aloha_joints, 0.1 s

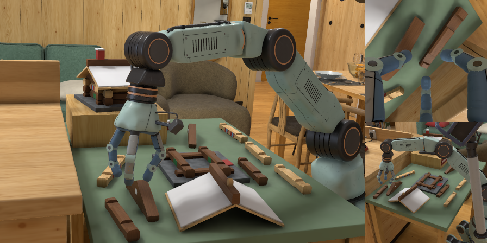R joints -32 30 54 -4 75 10, 566 326 87, 10 14 -99, 93 35 14, 52, tips 0 -34 147, 30 17 147, -30 17 146. Torso joints 14. Base. Camera 581 1200 426, -12 -96 -25, -99 11 6
[-0.551, 0.515, 0.940, -0.063, 1.317, 0.170, 0.37, 0.000, -0.034, 0.147, 0.030, 0.017, 0.147, -0.030, 0.017, 0.146, 0.014, 0.000, 0.000, 0.000]

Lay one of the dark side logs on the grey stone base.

[-0.607, 0.635, 0.753, -0.150, 1.378, 0.262, 0.37, 0.000, -0.035, 0.147, 0.030, 0.018, 0.147, -0.029, 0.017, 0.147, 0.014, 0.000, 0.000, 0.000]
